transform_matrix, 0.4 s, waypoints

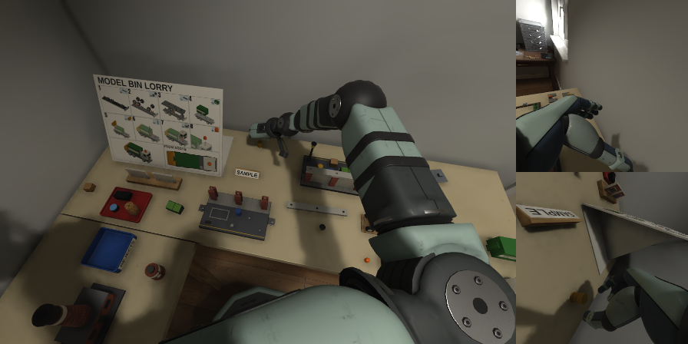R 660 -207 902, 42 -21 -88, 46 89 1, 23, tips 12 15 104, 13 64 106, 6 36 62, -9 34 55. L 362 451 1242, 66 55 -51, 72 -65 24, 81, tips 13 10 103, 18 -89 104, 3 -89 105, -11 -90 102. Base. Head -18 57. Camera 121 -22 1563, 51 -17 -84, -31 -95 0
right matrix: -0.782 0.458 0.422 0.660 0.408 0.889 -0.209 -0.207 -0.471 0.009 -0.882 0.902; gripper: 0.023; thumb: 0.012 0.015 0.104; index: 0.013 0.064 0.106; middle: 0.006 0.036 0.062; ring: -0.009 0.034 0.055
left matrix: 0.198 0.722 0.663 0.362 0.531 -0.648 0.547 0.451 0.824 0.244 -0.511 1.242; gripper: 0.081; thumb: 0.013 0.010 0.103; index: 0.018 -0.089 0.104; middle: 0.003 -0.089 0.105; ring: -0.011 -0.090 0.102
base: 0.000 0.000 0.000
head: -0.319 1.003

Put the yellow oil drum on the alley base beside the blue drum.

right matrix: -0.782 0.458 0.422 0.659 0.407 0.889 -0.209 -0.208 -0.471 0.009 -0.882 0.872; gripper: 0.012; thumb: 0.013 0.023 0.105; index: 0.013 0.055 0.106; middle: 0.006 0.037 0.062; ring: -0.009 0.034 0.056
left matrix: 0.196 0.722 0.664 0.362 0.531 -0.647 0.547 0.451 0.824 0.245 -0.510 1.242
head: -0.318 1.003
